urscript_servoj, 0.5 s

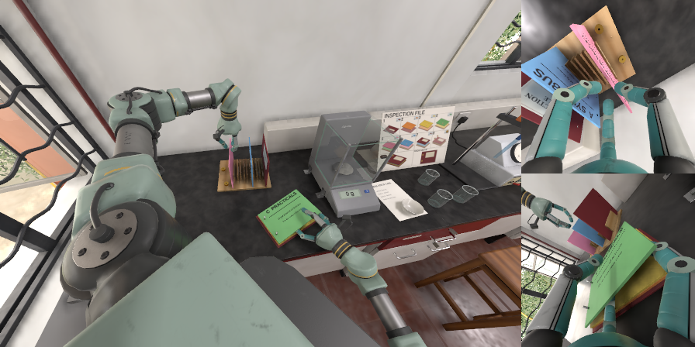R joints 29 11 -60 79 -71 26 -100, 468 177 935, 24 96 -10, 7 -12 -99, 75, tips 0 -18 153, 53 28 146, -49 33 148. L joints 97 74 -102 83 -128 103 115, 455 588 1066, 1 15 -99, -75 66 9, 24, tips 0 20 146, 17 -10 147, -18 -10 147. Torso joints 491. Base. Head 43 45. Camera 85 59 1529, 51 48 -71, 68 -73 0
servoj([0.5093, 0.1999, -1.0506, 1.3805, -1.2337, 0.4596, -1.7420]) # right
rq_move(120) # right
set_thumb([0.000, -0.018, 0.153]) # right
set_index([0.053, 0.028, 0.146]) # right
set_middle([-0.049, 0.033, 0.148]) # right
servoj([1.6990, 1.2915, -1.7889, 1.4425, -2.2378, 1.7948, 2.0133]) # left
rq_move(212) # left
set_thumb([0.000, 0.020, 0.146]) # left
set_index([0.017, -0.010, 0.147]) # left
set_middle([-0.018, -0.010, 0.147]) # left
set_torso([0.491])
set_base([0.000, 0.000, 0.0000])
set_head([0.7503, 0.7871])

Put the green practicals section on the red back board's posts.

servoj([0.4792, 0.2839, -1.0330, 1.4626, -1.2245, 0.4755, -1.7443]) # right
rq_move(123) # right
set_thumb([0.000, -0.018, 0.152]) # right
set_index([0.052, 0.026, 0.146]) # right
set_middle([-0.048, 0.033, 0.148]) # right
servoj([1.5915, 1.2858, -1.7738, 1.4170, -2.1959, 1.6690, 2.0662]) # left
set_thumb([0.000, 0.019, 0.146]) # left
set_middle([-0.017, -0.010, 0.147]) # left
set_base([0.000, 0.000, -0.0005])
